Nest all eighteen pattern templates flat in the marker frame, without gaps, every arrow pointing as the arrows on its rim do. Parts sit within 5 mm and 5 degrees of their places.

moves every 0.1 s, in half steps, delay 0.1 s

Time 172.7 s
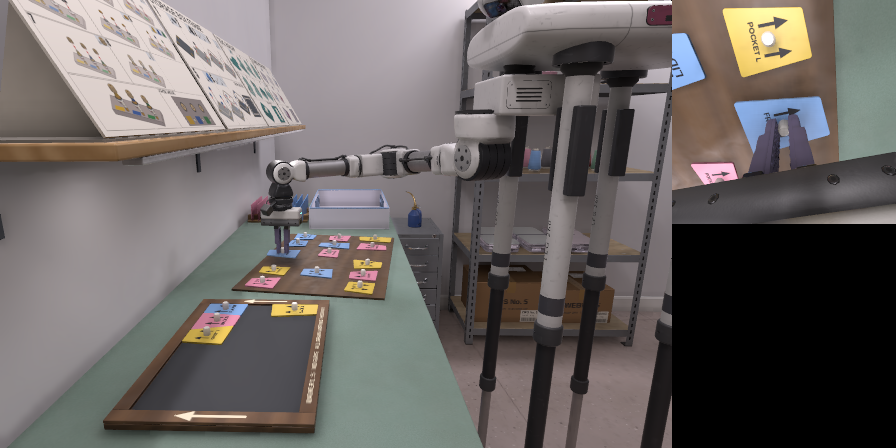C514 R461594547500600500401500512012e545533582

R512480419500498500500
R516488397
R520496382500496500500
R521498372e449502468
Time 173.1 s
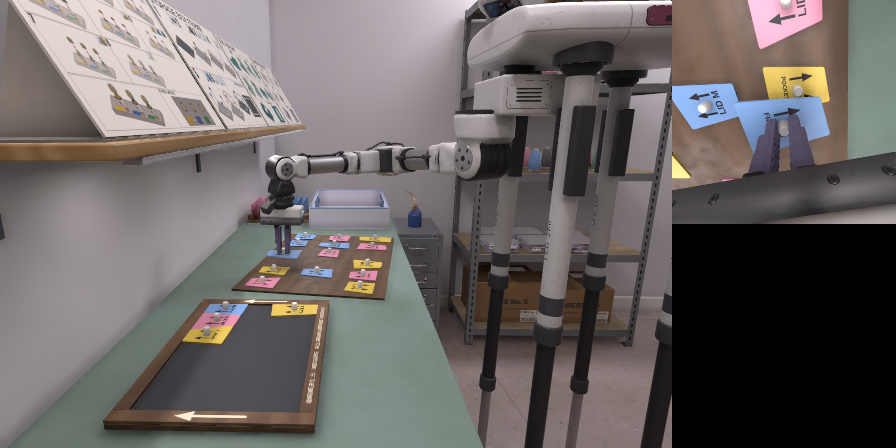C514 R464591527500600500401500511012e539532579

R520502365500496498500e444500463
R520502363498496498500e435504452
R521504361498496500500e432506444
R521502361500496500500
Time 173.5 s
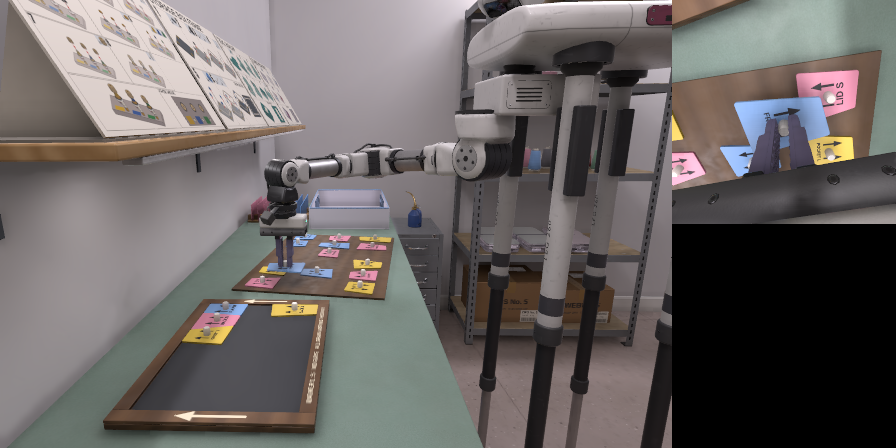C514 R469591498500600500400500508012e525532569

R522502364500496500500
R520504363498496500500e431508417
R518504367498496500500e436504414
R517504373500496500500e442504412
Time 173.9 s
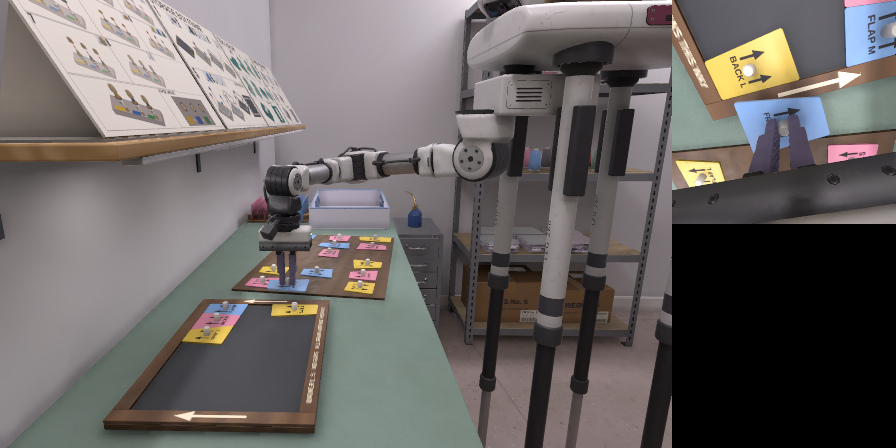C514 R474592470501600500400501505012e511534552

R518504385500496502500e450506411
R514504401e463506425
R511504429498498500500e475504443
R507504455
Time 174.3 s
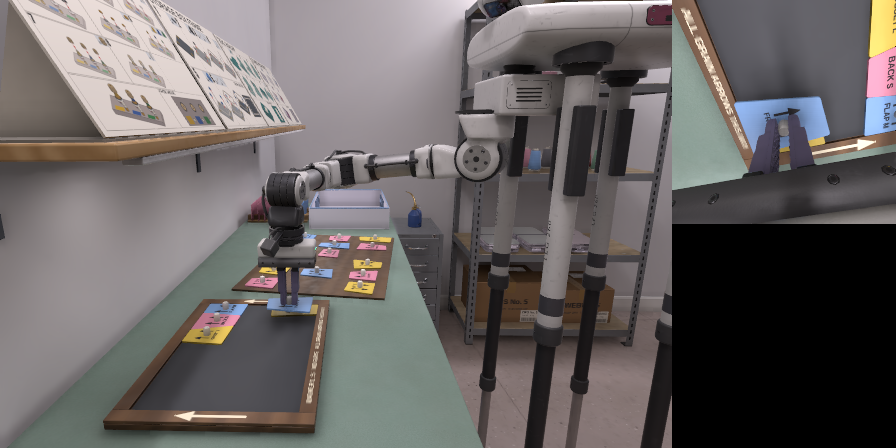C514 R477593450500600501400500503012e504535539

R503502476
R501500488
hold
hold
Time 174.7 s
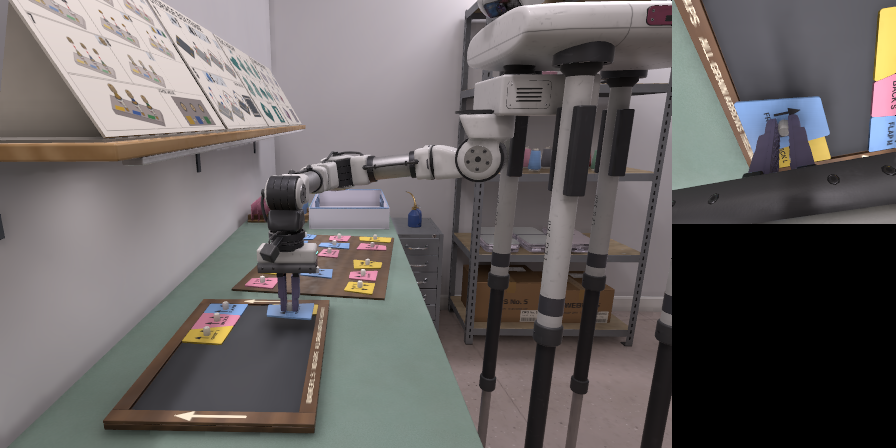C514 R477593445500600500400500503012e501535533

hold
R500510502
R500518502500498502500
R500524500
R500524500
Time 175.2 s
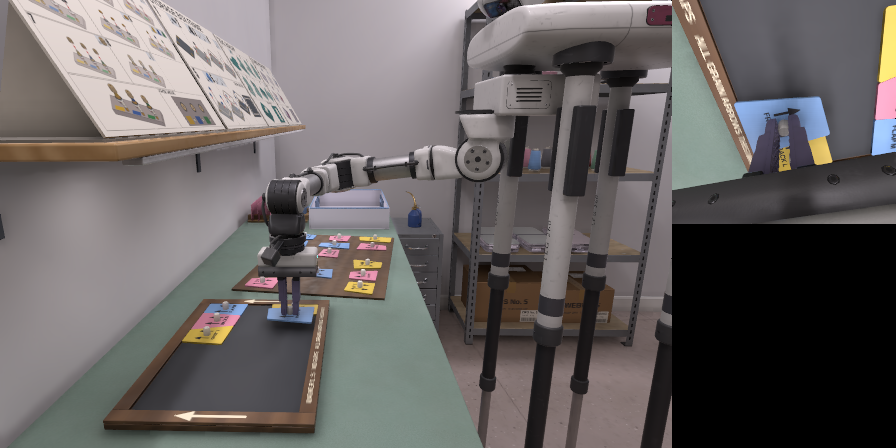C514 R477596446499600500400499502012e502537534

R500520500
R500516500
R502508502
R505504505
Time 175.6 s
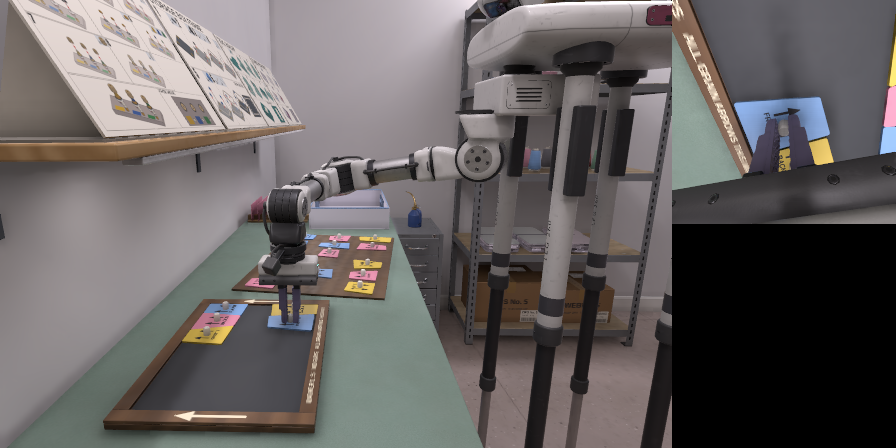C514 R477600446500600500400500502012e502538533

R505500507
R505502505
hold
hold
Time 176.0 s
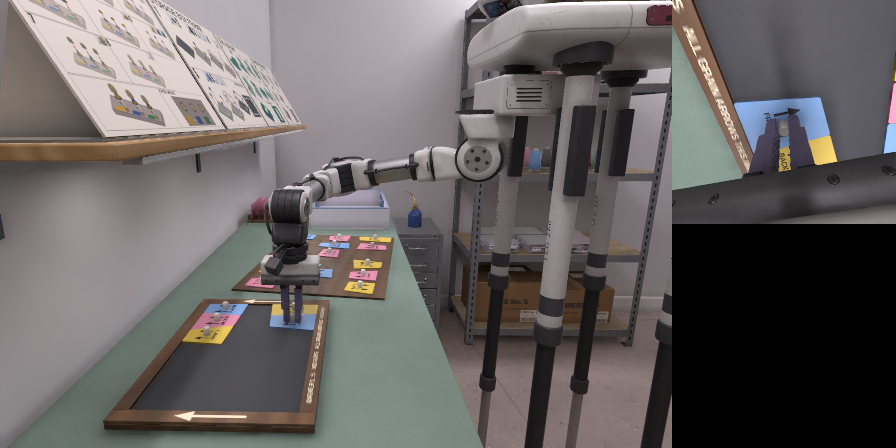C514 R478600447499600500400500502012e503539535

R502502500500500500514
hold
hold
hold
hold
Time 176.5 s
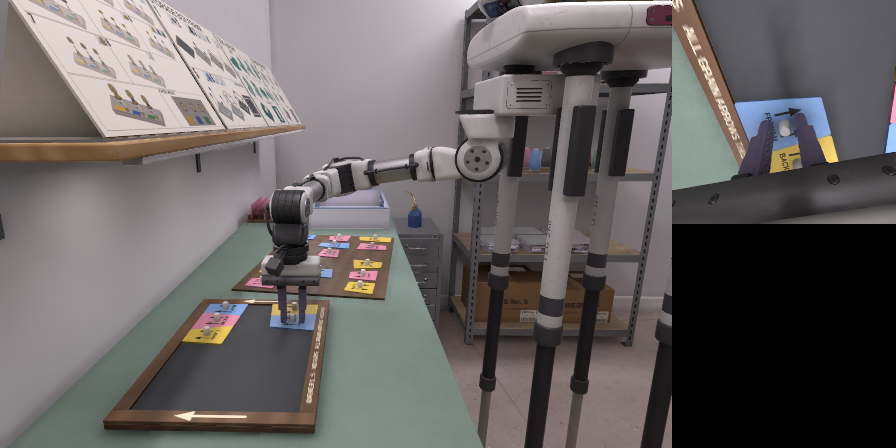C514 R479600447499600500400499502026e503539535

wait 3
R500490500
R500482500
R500474502
R499470506e498480502
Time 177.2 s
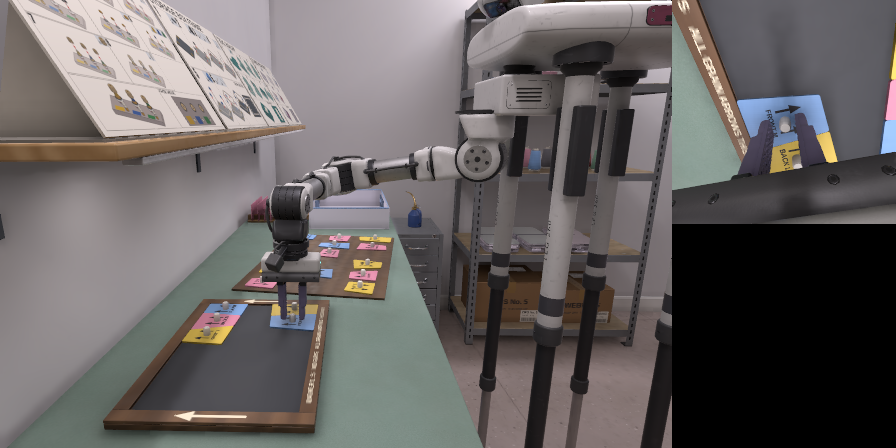C514 R479597447499600500400499502026e502538535

R502470516500508498500e502478514
R503472529500518498500
R505478545500536500500
R507484557500554500500
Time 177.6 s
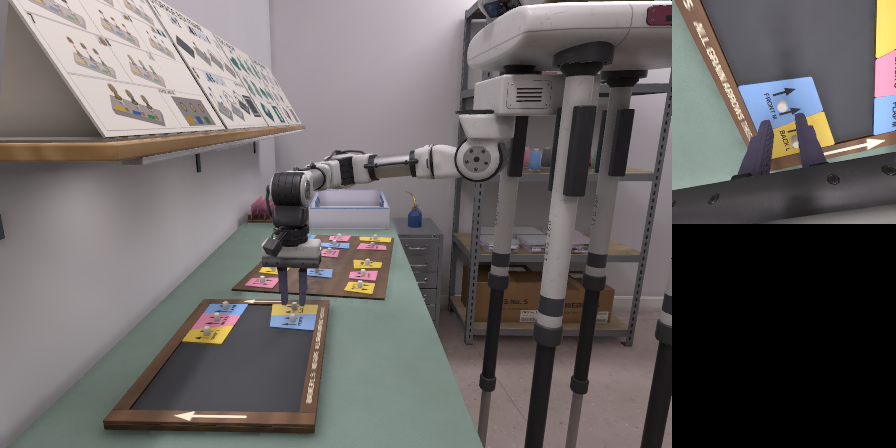C514 R479591453500600500401500516026e504534540

R508490569500574500500
R509496580500588500500e540504567
R510500588500594500500e550506574
R511502594500598498500e556512573
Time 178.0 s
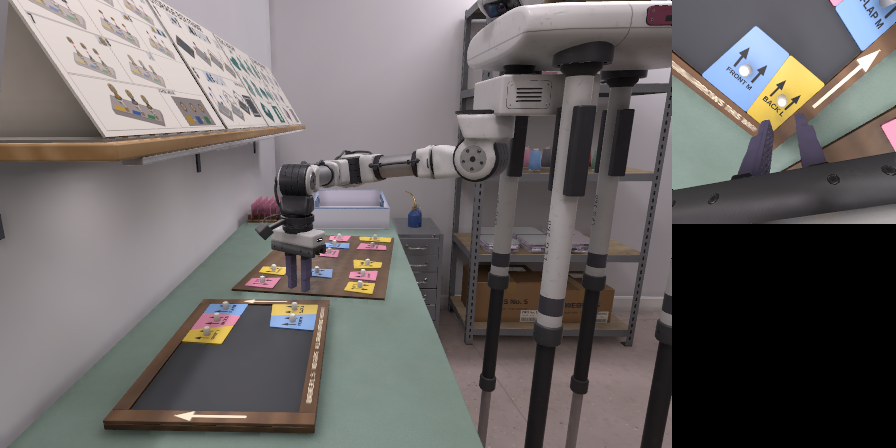C514 R481590469499600500427500569026e513536554

R513504596500600498500e562516572
R512506600500600498500e568514571
R512508600500600500500
R510510600500600500500
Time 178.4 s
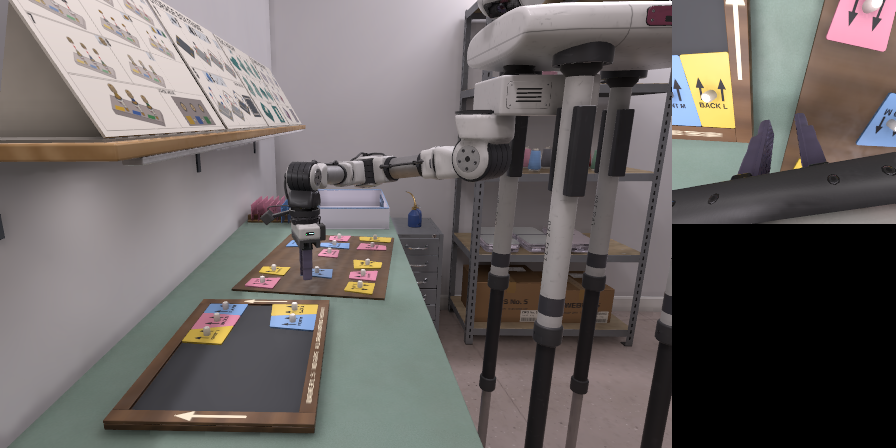C514 R483591490500600500492500600026e527539569

R511510596500600498500
R511510594500600498500e573516545
R512510586502598500500e568512538
R511510578502594500500e563516530
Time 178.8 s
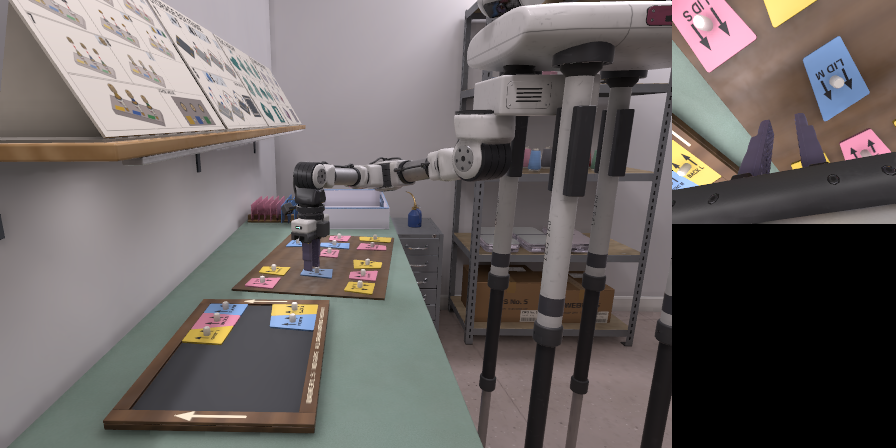C514 R485593509500600500560500580026e543544579

R508510567500580498500e556520523
R505508557500564500500e544514515
R505506539500544500500e529508510
R503504525500526500500
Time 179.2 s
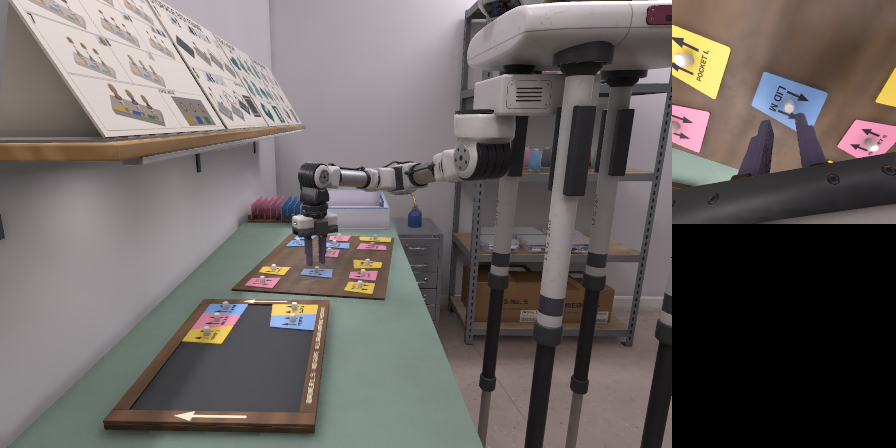C514 R487594520500600500589500545026e551547582

R501502512500512500500
R499500506
R500500502
hold
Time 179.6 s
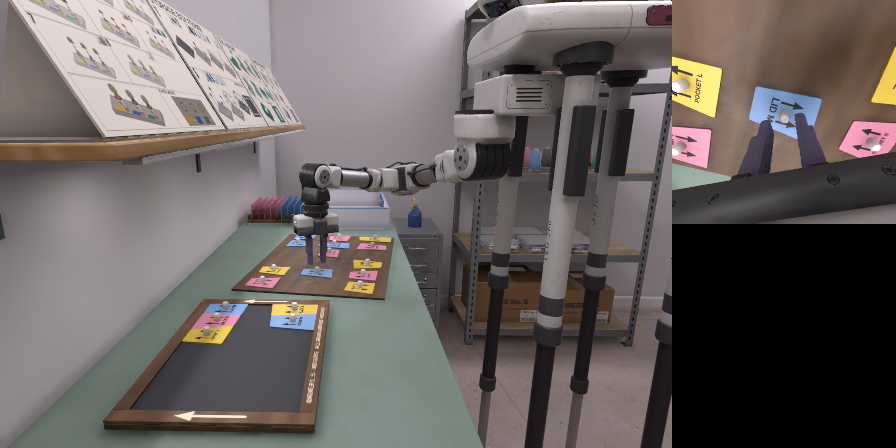C514 R487595523500600500593500538026e554547583

hold
R502508500502500498500
R502516500
R500524500
R500526500
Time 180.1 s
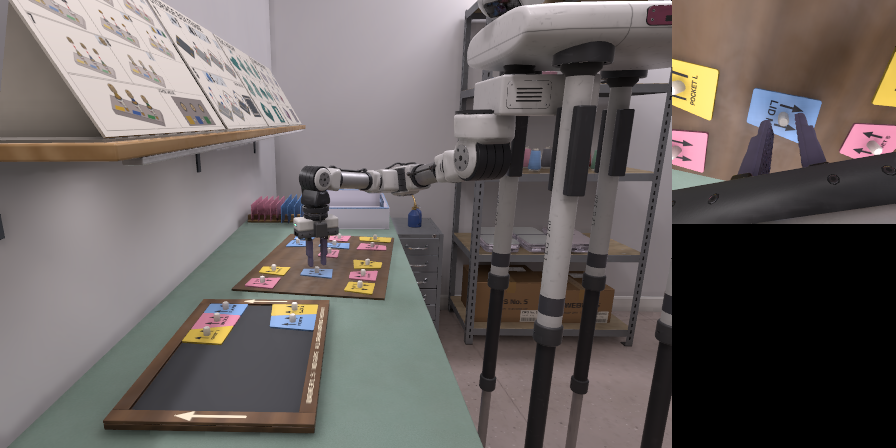C514 R487597523501600501593499538026e554548583

R500522500
R500514500
R500508500
R500502500
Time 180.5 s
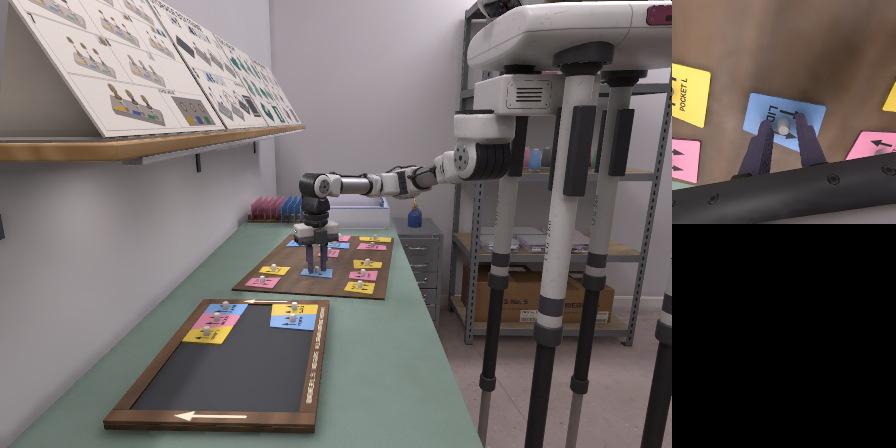C514 R487601523501600501593499538026e554550583

hold
R500498500500500500474
R500500500
hold
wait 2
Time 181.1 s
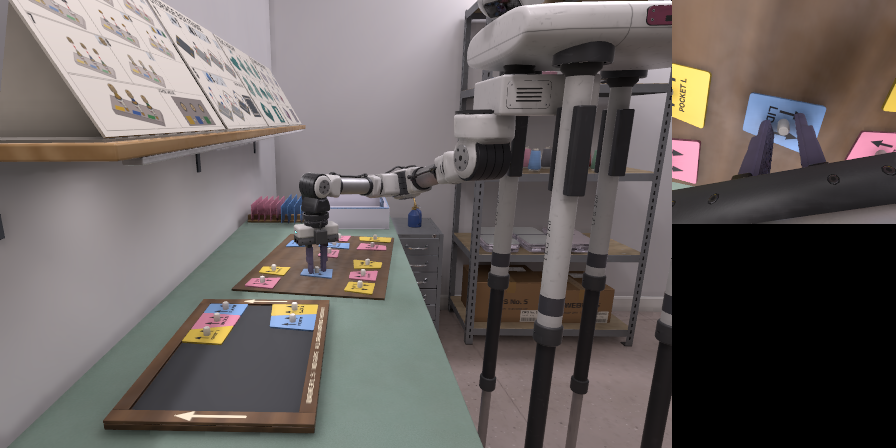C514 R487601523501600501593499538013e554550583

hold
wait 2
R500490500
R500480500
R500470498
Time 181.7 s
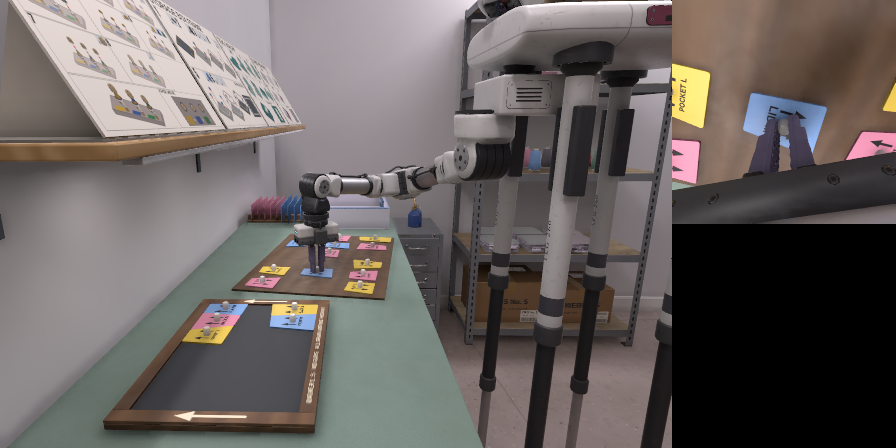C514 R487600523501600501593499538012e554550583

R499464494e491476505
R498462486500494500500
R497466473500484500500e476462501
R495472459500470500500e464448498
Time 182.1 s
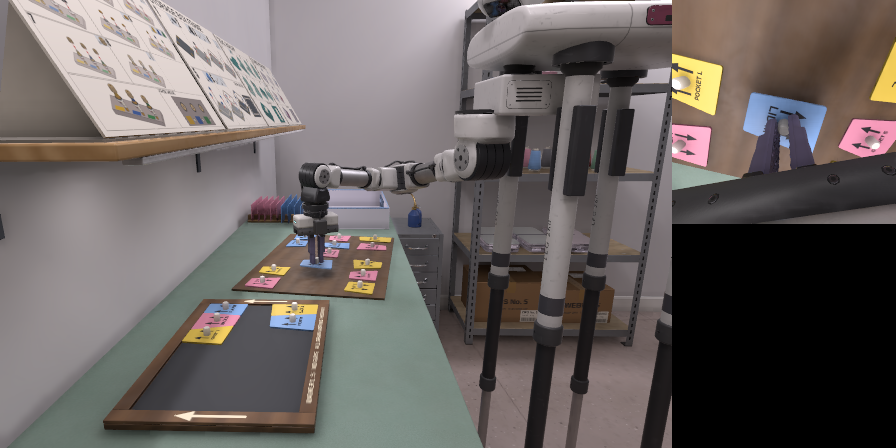C514 R487593521500600501591499540012e551544583

R494476447500456500500e455458489
R492484435500438500500e448476480
R491490426498424500500e443488471
R491494420498412500500e436488462
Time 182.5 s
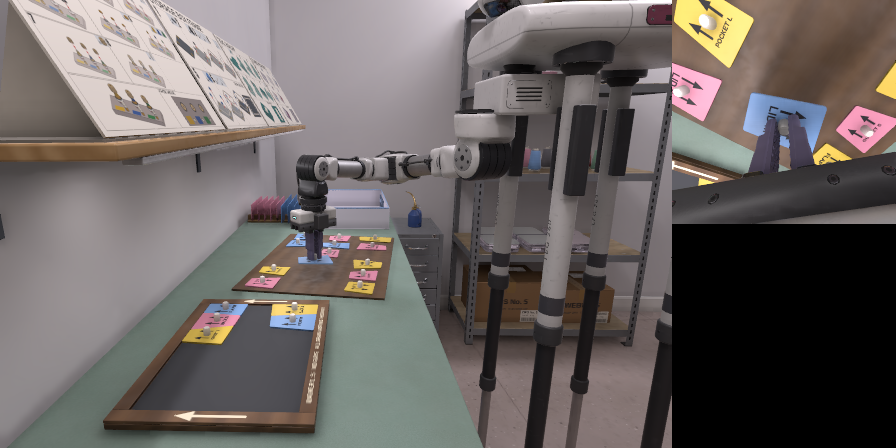C514 R486588509500600501571499571012e540537579

R490496412500406500500e431490455
R491500406500402500500e428486449
R489502404500400500500
R490502402498400500500
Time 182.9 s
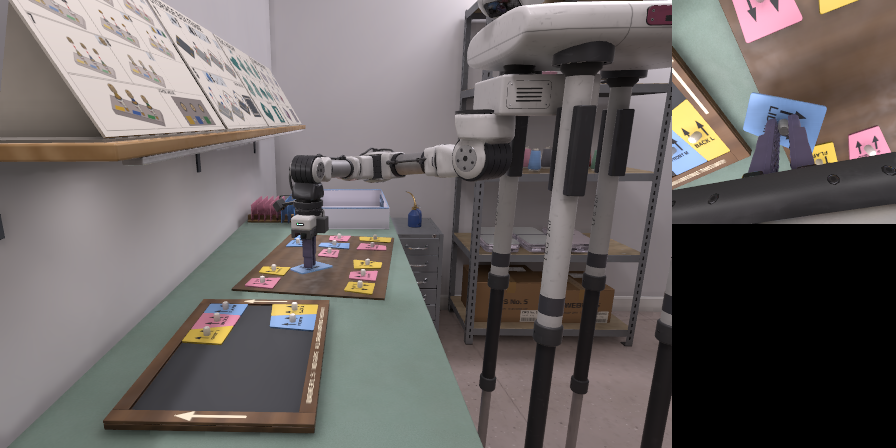C514 R484588490500600501509499600012e525535568

R490504400498402500500
R490506400498402500500e436492426
R490506402500400500500e441488424
R489506404500400502500e445490419
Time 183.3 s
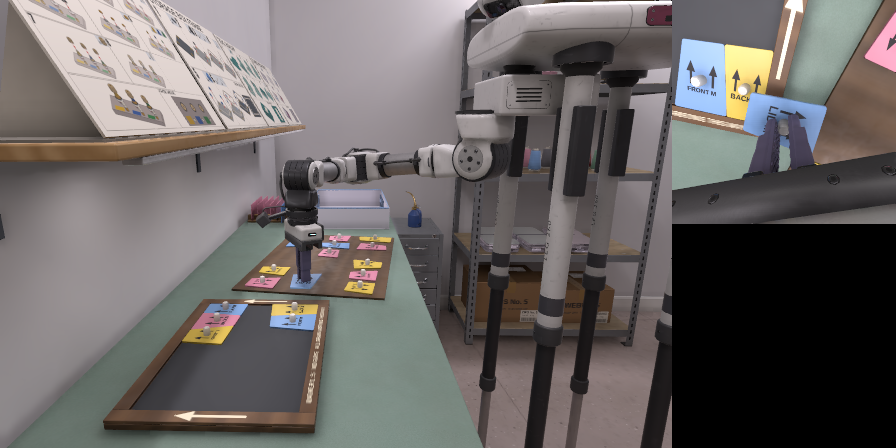C514 R482589469501600500441500581012e511533552

R489508406498400502500e453496420
R489508410498402500500e459492423
R490508414500402500500
R493510421500408502500
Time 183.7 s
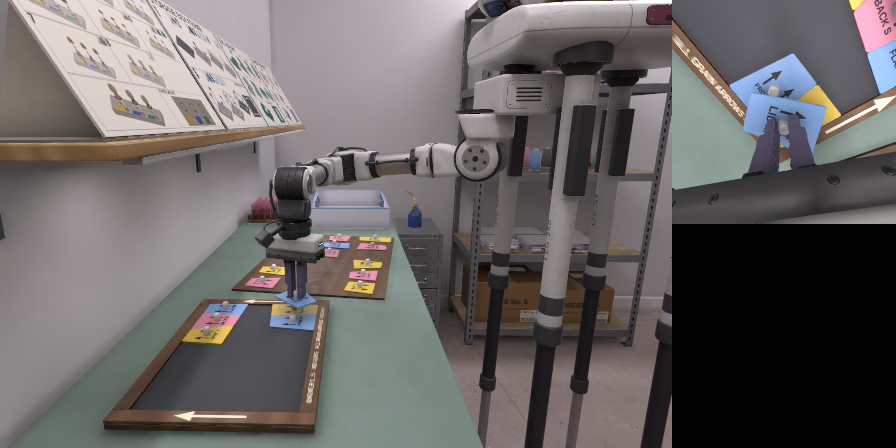C514 R480590450501600500402501521012e502532536

R494510429498416502500
R495508441498430500500e483496444
R494506451500444500500
R496506465500464500500
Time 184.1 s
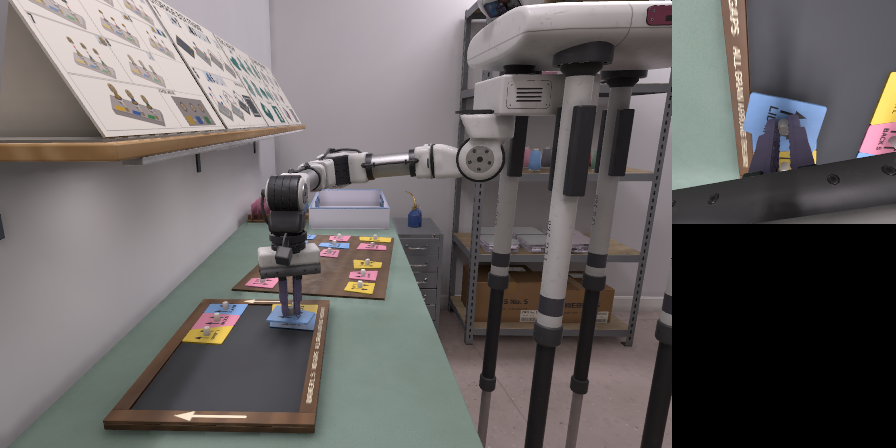C514 R478592436501600500406501465012e498532523

R499506478498480500500
R499504490498490502500
R498500496
R500500498500498500500
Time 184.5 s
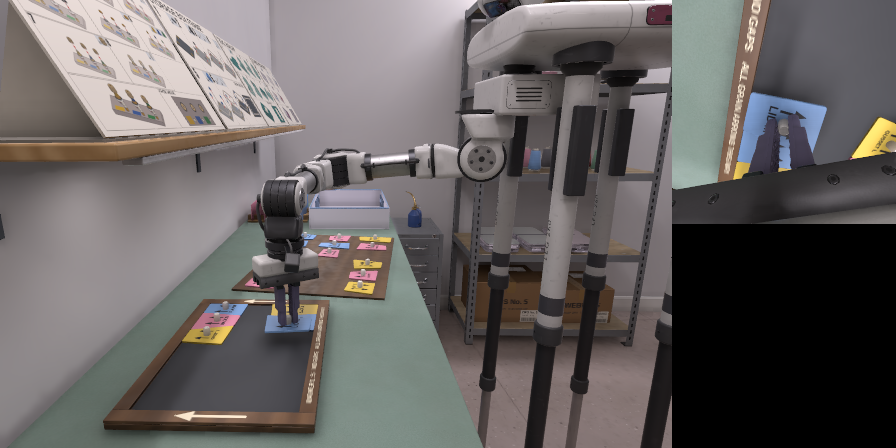C514 R478593432500600500412500452012e497532521

hold
R500500500
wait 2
R500508502502500500500
R500518502
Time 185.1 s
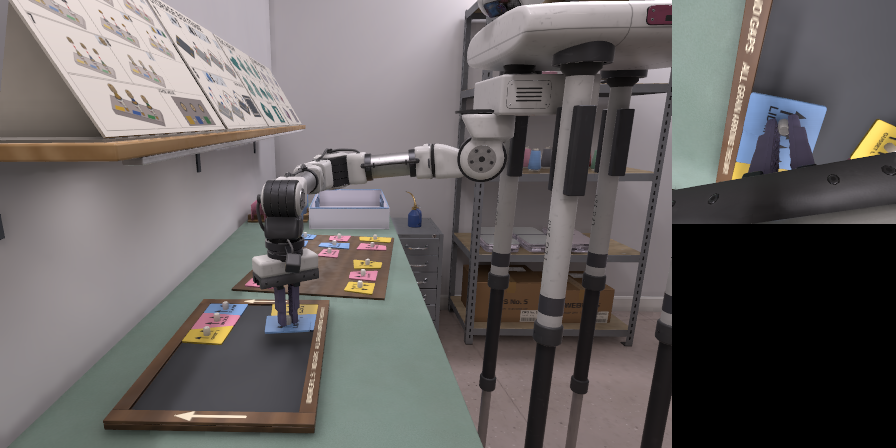C514 R478593432500600500413500451012e497532520

R500524500
R500524500
R500518500
R500514500
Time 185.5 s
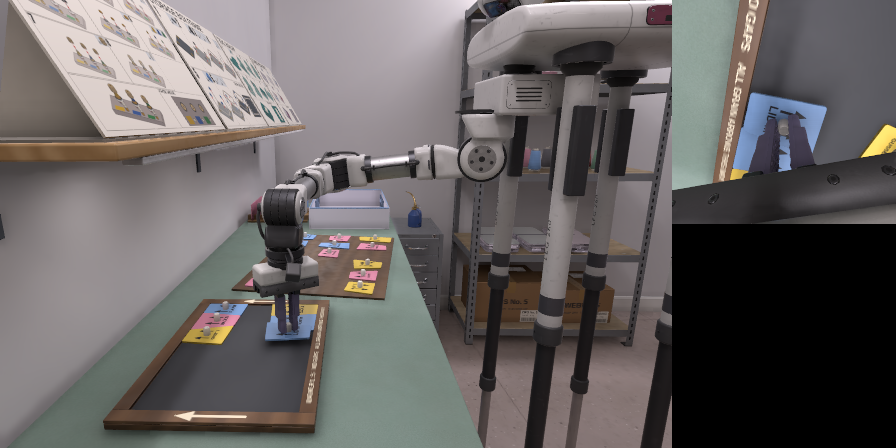C514 R478598432500600501413500451012e498535520

R503508504
R507504507
R505502505
hold
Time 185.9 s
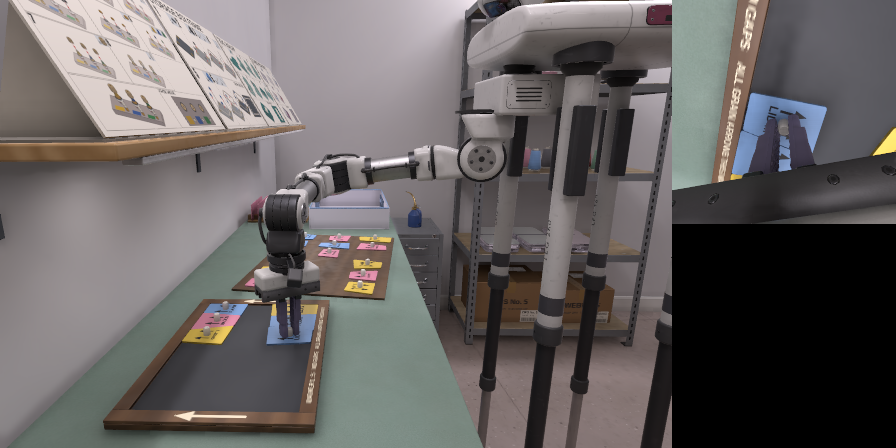C514 R479600433500600500413500451012e498536521

R502500500
hold
R502500500500500500514
hold
hold
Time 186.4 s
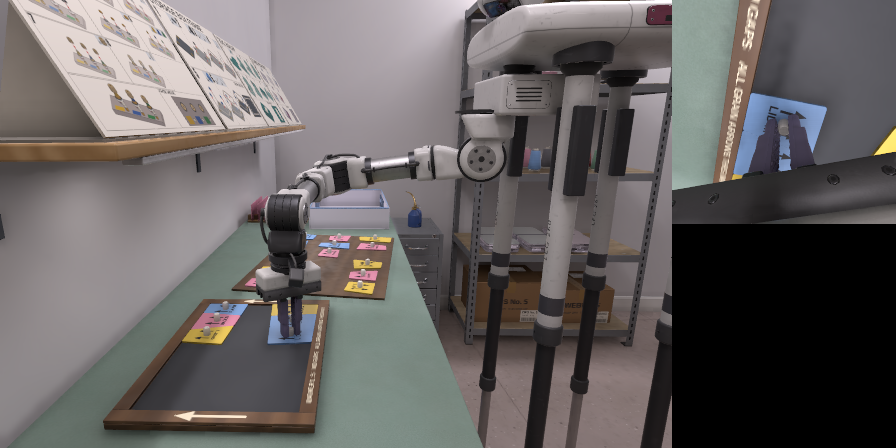C514 R479600433500600500412500452012e498536521

hold
hold
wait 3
R500492500
R500484502e498482502
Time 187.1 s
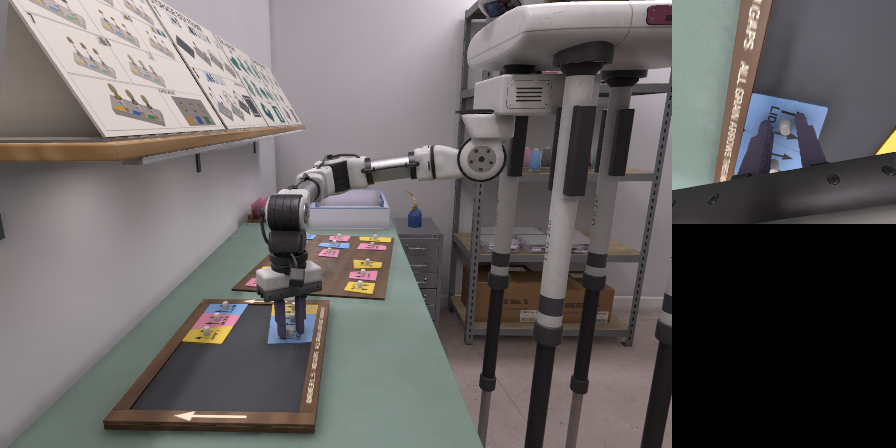C514 R479599433500600500413500452026e498536521

R500474504e498480502
R497470508e499482506
R495470524500502500500
R491474543500506500500
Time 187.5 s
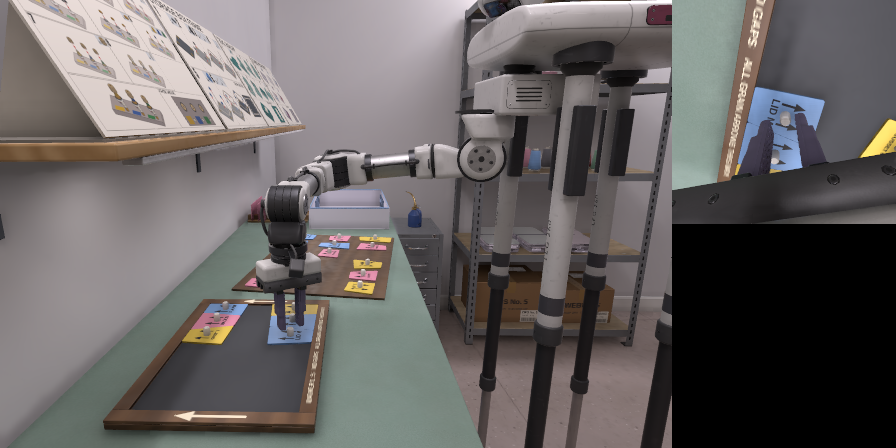C514 R479594434500600500412500452026e498532523

R486482569500512500500
R481490588500516500500
R477496606500522500500e534498587
R474500618500526498500e541494592
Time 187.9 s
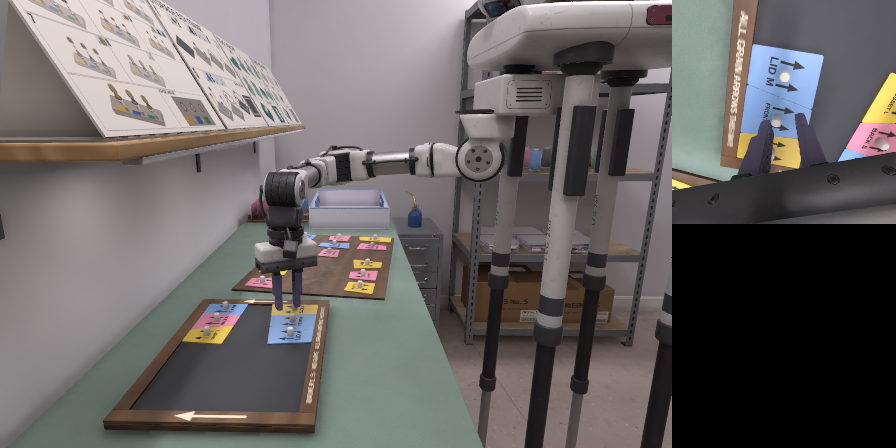C514 R475591449499600500408500460026e503531539

R471504625500528498500e549498593
R470506631500528500500e554500587
R470508635500528500500e560500586
R472508636500528500500e563502578
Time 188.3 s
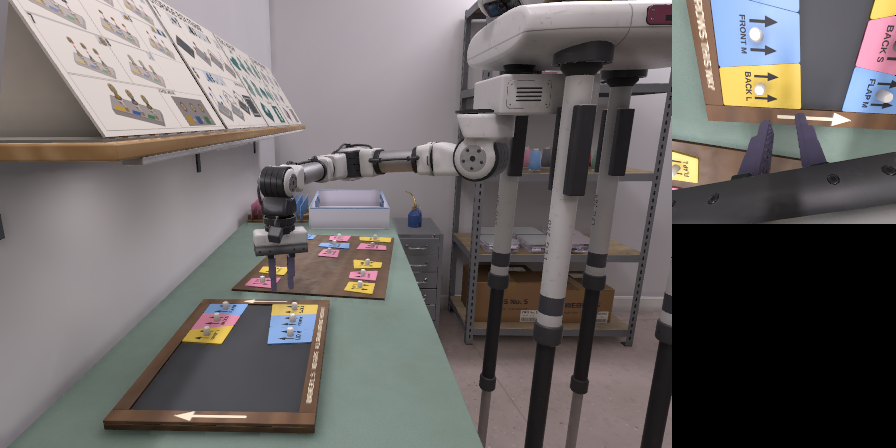C514 R469592476500600500402500479026e515531558

R470508633500526500500e560500568
R470508631502526500500e554500555
R471508625502528500500e553502549
R474506616500528500500e544498537
